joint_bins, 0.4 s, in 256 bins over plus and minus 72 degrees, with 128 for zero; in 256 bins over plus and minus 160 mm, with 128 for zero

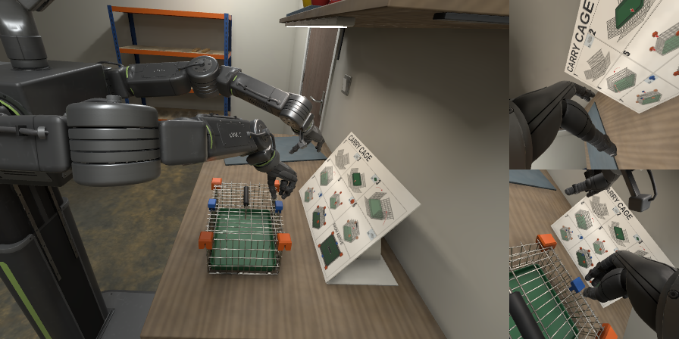R joints 102 20 -112 87 71 -47 56, 608 -7 1023, 0 0 -100, 92 39 0, 12, tips 12 27 106, 22 52 108, 5 51 107, -8 36 48, -19 35 44. L joints 100 6 -122 44 71 -77 52, 708 201 1062, -15 48 -87, -94 -34 -2, 81, tips 13 10 103, 20 -89 104, 6 -90 105, -8 -34 55, -18 -33 50. Torso joints 770. Base. Camera 525 -568 1409, 2 87 -49, 100 1 6

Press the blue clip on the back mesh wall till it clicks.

137 146 126 147 125 121 137 255 129 116 126 125 142 124 128 144 125 128 127 132 128 128 129 128 128 128 128 128 128 128 255 128 128 128 128 128 128 128 128 128 128 128 128 128 128 128 128 128 128 128
